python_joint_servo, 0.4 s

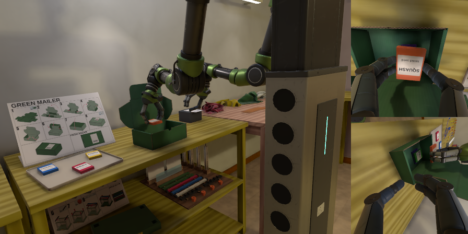R joints -3 10 92 10 -100 -78, 545 -75 152, 9 76 -64, 8 64 77, 20, tips 0 -19 145, 12 18 147, -12 19 147. L joints -14 14 86 -38 -110 -81, 536 165 122, 0 -4 -100, -9 100 -4, 51, tips 0 34 145, 12 -33 147, -12 -34 146. Torso joints 754. Base. Camera -451 712 373, 80 -56 -21, -58 -81 -7
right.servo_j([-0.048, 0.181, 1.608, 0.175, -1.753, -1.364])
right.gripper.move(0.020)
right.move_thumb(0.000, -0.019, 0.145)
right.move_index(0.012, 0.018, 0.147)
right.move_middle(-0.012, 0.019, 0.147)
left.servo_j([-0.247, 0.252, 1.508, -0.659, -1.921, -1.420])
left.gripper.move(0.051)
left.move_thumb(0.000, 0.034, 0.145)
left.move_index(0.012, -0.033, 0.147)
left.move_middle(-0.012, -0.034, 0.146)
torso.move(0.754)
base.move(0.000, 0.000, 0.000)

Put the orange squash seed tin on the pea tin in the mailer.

right.servo_j([-0.047, 0.179, 1.609, 0.176, -1.753, -1.364])
right.move_thumb(0.000, -0.020, 0.145)
left.servo_j([-0.255, 0.301, 1.221, -0.606, -1.786, -1.195])
left.gripper.move(0.036)
left.move_thumb(0.000, 0.021, 0.142)
left.move_index(0.012, -0.023, 0.145)
left.move_middle(-0.012, -0.023, 0.144)
